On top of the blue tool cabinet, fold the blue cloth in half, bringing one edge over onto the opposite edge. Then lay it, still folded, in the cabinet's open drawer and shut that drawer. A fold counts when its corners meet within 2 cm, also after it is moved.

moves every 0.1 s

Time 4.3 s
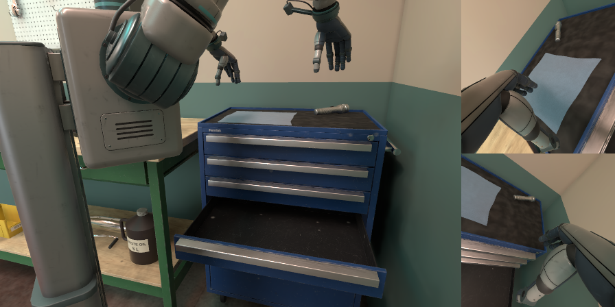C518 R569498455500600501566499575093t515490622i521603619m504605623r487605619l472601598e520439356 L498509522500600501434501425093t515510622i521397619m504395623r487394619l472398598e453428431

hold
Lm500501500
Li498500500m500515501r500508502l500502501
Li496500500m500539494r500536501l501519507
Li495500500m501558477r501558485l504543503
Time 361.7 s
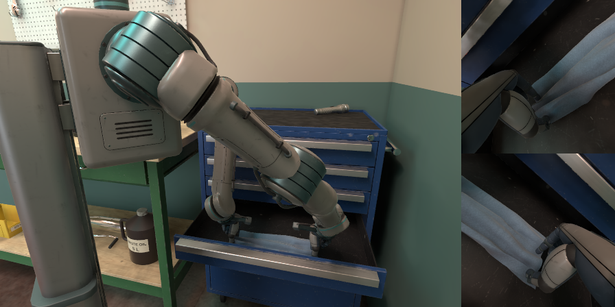C518 R568644442494600503523498597017t515522622i515574623m506535585r492531577l482532569e529543363 L503645461501600502473502404017t515477622i515427623m506464587r491468579l482468570e493517461

Ri500503499m500501502 L499501500t501489498i501511499m500502496r500501496l501501497
Rl500500501 Lt501484496i502516497l502501496
Rt500494501i500504499 L500501500t501489497i502511498
Rt500495501i500502500 L500500500t500497499i500502499m500500499l501500499
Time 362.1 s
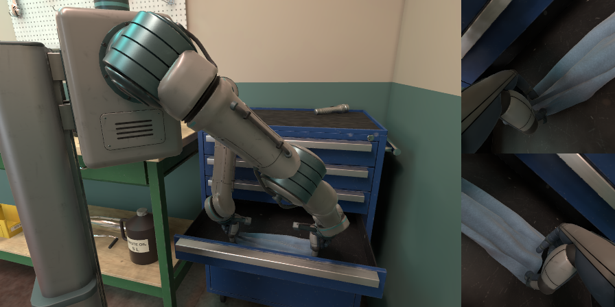C518 R568645442494600503523498597023t515519621i515577622m506536587r492531578l482532570e529543363 L503645461501600502473502404000t516463618i517441621m506466583r491469576l483469566e493517461

Rt501510498i501488499m500499497r500500498l501500499 L500498500t499509503i499491502m500499502r500500501l500499502
Rt502523494i503475496m500498496r500499496l501499496 Lt499516503i498485502m500498504r500499502l499499504
Rt503529491i504469493m500498496l502499496 L501499500t499515503m500499503
Rt501520494i502480495m500498496r500499496l502499496 Li499492500m500499502
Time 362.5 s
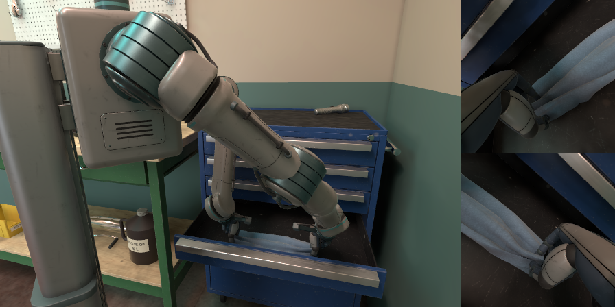C518 R568645442494600503522498597000t517538617i518554619m506534583r492530575l483531567e529543363 L503645461501600502473502404017t515478622i515427623m506464586r491468578l482468569e493517461

R500501500t500504500i500496500m500498496r500499496l502500496 Ll500499502
R500501500t499499502i499502501m500499496r500499496l501499496 Lt500501500
R500502500t499497502i499504501m500499496r500499496l501499496
R500502500t499497502i499505501m500499496r500499496l500499496
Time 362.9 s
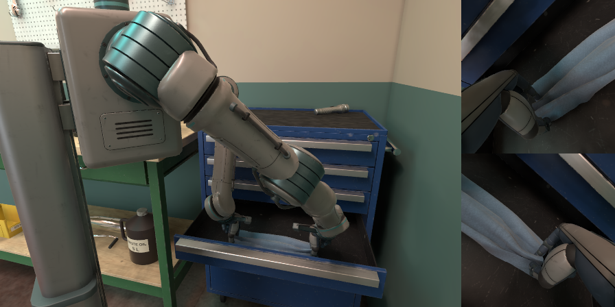C518 R568645442494600503523498597000t516536619i517555620m506533578r492529571l484530562e528544363 L503645461501600502473502404020t515480622i515425623m506464587r491468578l482468570e493517461

Rt499496502i499506502m501499496r500499496l500500498 L500501500
Rt499495502i499506502m500500497r500500497l500501500 L500502500
Rt499495502i499506502m500501500r499501499l500501503 L500502500
Rt500499501i500501500m500501503r499501502l500501504
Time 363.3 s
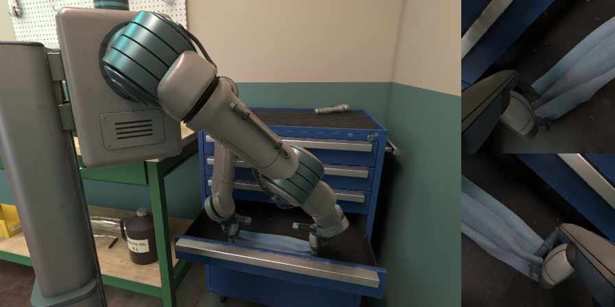C518 R568645442494600503523498597000t516534620i516560622m507533576r492529569l483531561e528544363 L503645461501600502473502404020t515480622i515425623m506464587r491468578l482468570e493517461

Rt499500501m500501505r499501503l500501505
Rm500501505r500501503l500501505
Rt499499501i500501500m500502504r500501503l500501505
Rm500501503 Lt500503500i500498500
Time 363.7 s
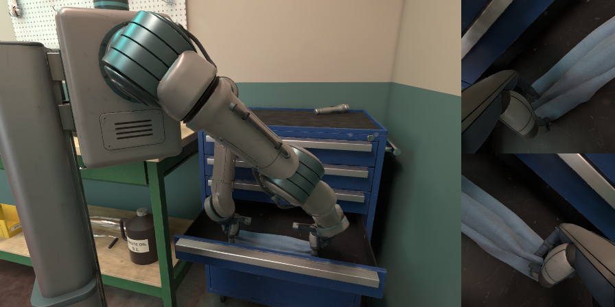C518 R568645442494600503523498597000t516535621i516560622m507534581r492531574l483532566e528543363 L503645461501600502473502404020t515480622i515425623m506464587r491468578l482468570e493517461

R500500499t499495501i499504501m500501503r500500501 L500498500i500497500
R500497499t499493501i499507501m500501504r500500502l500501502 L500495500t500505500i500494500
R500491500t500482501i499518501m500502504r500501503l500501502 L501490500i500496500
R500485500t500493501i499507501l500501502 L501485500t500504500i500496500
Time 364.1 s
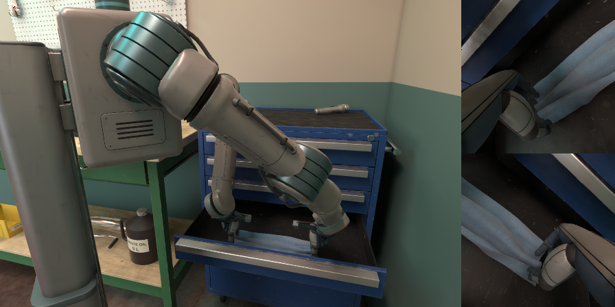C518 R568642442494600503522498597015t515524622i515572623m507536586r492531577l482532568e531542361 L503642461501600502473502404027t515484622i515420623m506464587r491468578l482468570e493515462

R501478501t500486500i500514500l500500502 L500479501
R500473502t500491500l500500503 L500473503
R500471502l500500501 L501472503
R501473501l500500501 L501473503
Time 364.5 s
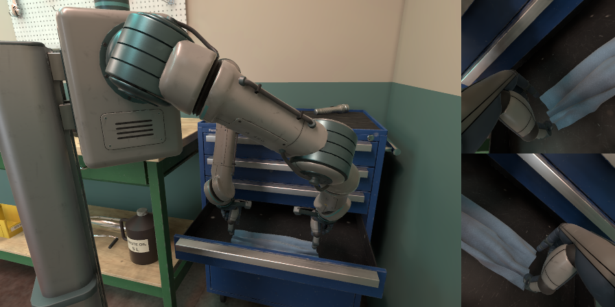C518 R568631443495600503523498597030t515514622i515581623m507537586r492532578l482532570e539531357 L504631462501600502473502404030t515486622i515418623m506464587r491468578l482468570e495505464

R500484501l500500501 L500484501
R500494500 L500494501
hold
hold
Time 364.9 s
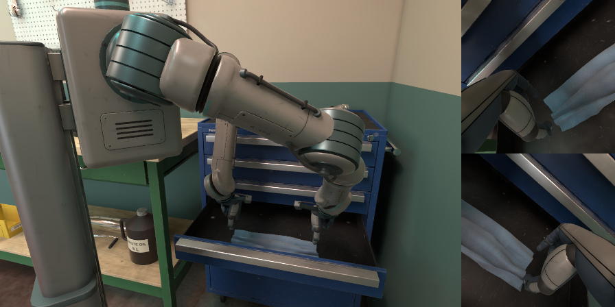C518 R568628443494600503523498597031t515513622i515581623m507537586r492532578l482532570e541527356 L504628462501600502473502404030t515486622i515418623m506464587r491468578l482468570e495501465

L499502500501502499500
L498503501502504498500
L496505503504507497500
L494507505506510496500
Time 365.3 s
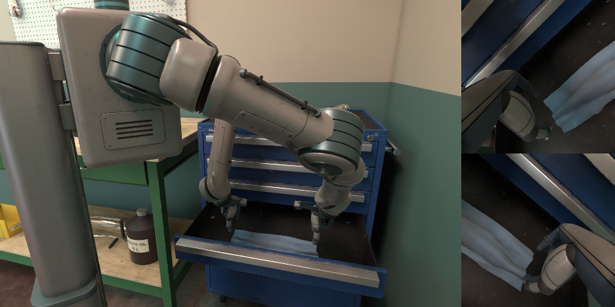C518 R568628443494600503523498597031t515513622i515581623m507537586r492532578l482532570e541527356 L502629463504600506465507407030t515486622i515418623m506464587r491468578l482468570e496502462

L493508506508513495500e501518488
L493509506508514494500e499521491
L492510506508514494500e497525492
L493509506508514494500e496524493
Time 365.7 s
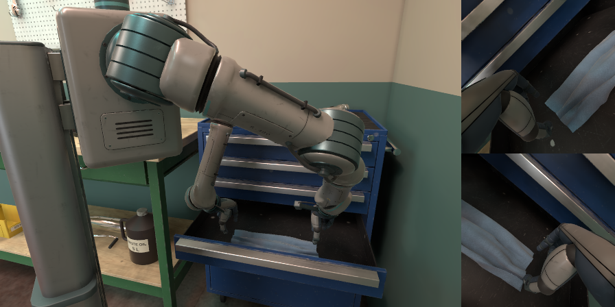C518 R568628443494600503523498597031t515513622i515581623m507537586r492532578l482532570e541527356 L500633466514598517448521417030t515486622i515418623m506464587r491468578l482468570e496511458

L493509506508514494500e495524494
L493509506508514494500e493526494
L493509506508513494500e492526495
L493509506507513494500e491525496
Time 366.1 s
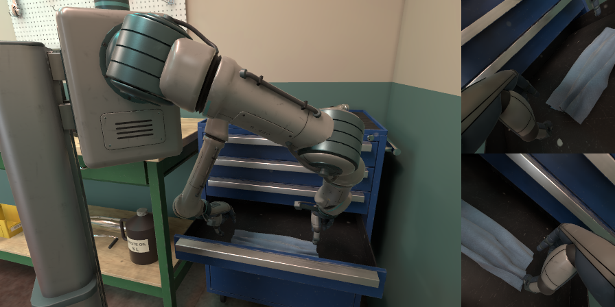C518 R568628443494600503523498597031t515513622i515581623m507537586r492532578l482532570e541527356 L497637468526593524435536433030t515486622i515418623m506464587r491468578l482468570e493521455

L494507505506510495500e492520497
L496505503504507497500e494514498
R500500500 L498503502503505498500e496508501
L499502501
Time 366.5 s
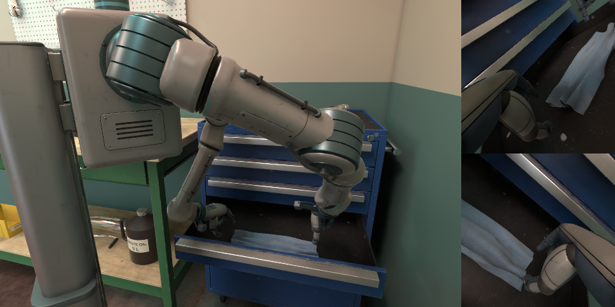C518 R568628443494600503523498597031t515513622i515581623m507537586r492532578l482532570e541527356 L495638470533591527430542442030t515486622i515418623m506464587r491468578l482468570e490528455

hold
hold
hold
L501498501500503499500t500495500i500507500e499500504
L503497501501507499500e499500506
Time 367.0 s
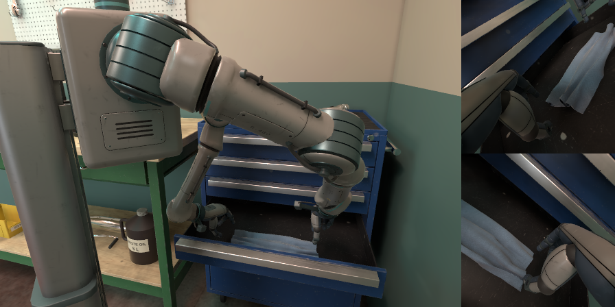C518 R568628443494600503523498597031t515513622i515581623m507537586r492532578l482532570e541527356 L495638470533590526429543444029t515486622i515419623m506464587r491468578l482468570e490528455

L504496502501511498500e499500506
L505495502501514497500e498501505
L506494502501516496500e498501506
L507495501501517496500t500505500i500503500e498501506
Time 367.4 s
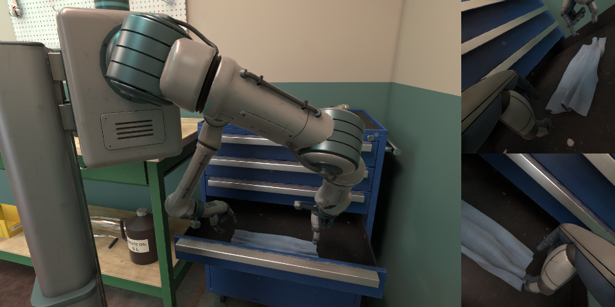C518 R568628443494600503523498597031t515513622i515581623m507537586r492532578l482532570e541527356 L498636470542588521421547460022t515482622i515425623m506464587r491468578l482468570e489529458

L508497501501517496500e498502502
L508498501501517496500i500503500e497503503
L509499501500517496500e496504506
L509499502500517496500t501492499i501506499m500501499r500501498l501500500e497504504
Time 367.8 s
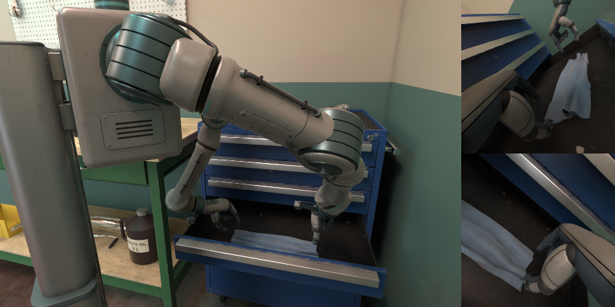C518 R568628443494600503523498597031t515513622i515581623m507537586r492532578l482532570e541527356 L502635470550586511416551481025t515486622i515428623m506464587r491468578l482468570e488530460

L509499502500517496500t501496500i500502500m499500500r500501500l500500501
L509500501500516496500t501498500i500499500
L508500501500514497500t501489498i501510499m500501498r500501497l501500499
L507500500500511497500t499496500i499500500m500500501r500500499l500500501
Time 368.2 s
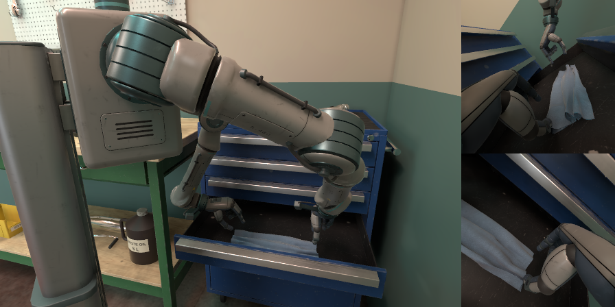C518 R568628443494600503523498597031t515513622i515581623m507537586r492532578l482532570e541527356 L505635471556583498417556502018t516481622i516431623m506464586r491469578l482468570e487532459

L504500500500507498500t499496500
L502500501500504499500t499498500i499498500m500499501l500500501
Lt501486497i502513498m500501497r500501497l501500498
L501500500t501496499i501502500m500500499r500500499l501499500
